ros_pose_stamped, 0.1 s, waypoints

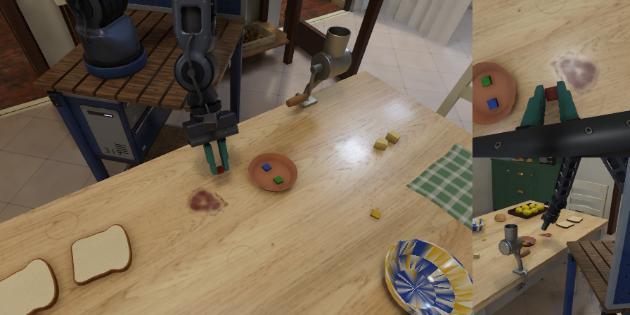R 514 374 77, 37 28 -89, 61 -79 0, 19. Camera 939 499 604, -65 -13 -75, -21 98 2
pose: {position: {x: 0.5145, y: 0.3743, z: 0.0773}, orientation: {x: -0.920, y: -0.312, z: -0.226, w: 0.075}}
gripper: {position: 0.0187}

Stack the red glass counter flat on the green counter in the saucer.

pose: {position: {x: 0.4804, y: 0.4827, z: 0.0726}, orientation: {x: -0.906, y: -0.347, z: -0.223, w: 0.088}}
gripper: {position: 0.0108}
